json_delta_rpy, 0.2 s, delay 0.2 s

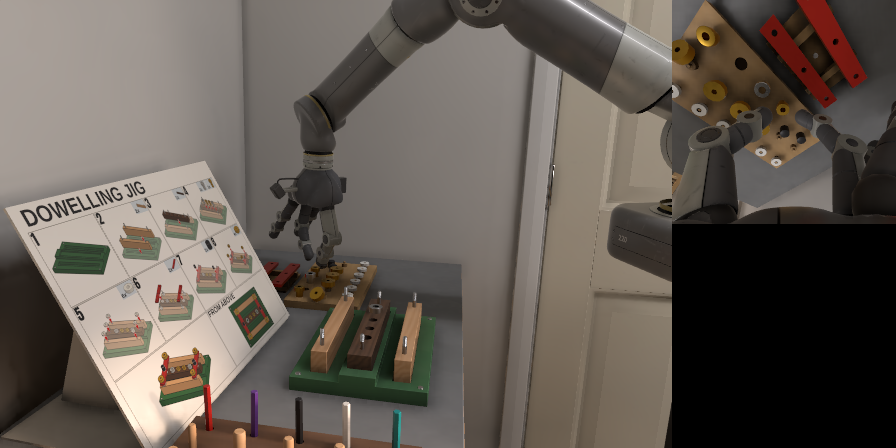R 559 -419 923, 2 -5 -100, 37 -93 5, 28, tips 0 -27 176, 30 124 157, 0 24 178, -30 122 159. Base. Camera 743 673 1243, -20 -95 -23, -98 20 2

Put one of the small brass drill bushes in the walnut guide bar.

{"arm": {"position": {"x": 0.0, "y": -0.2, "z": -9.8}}}
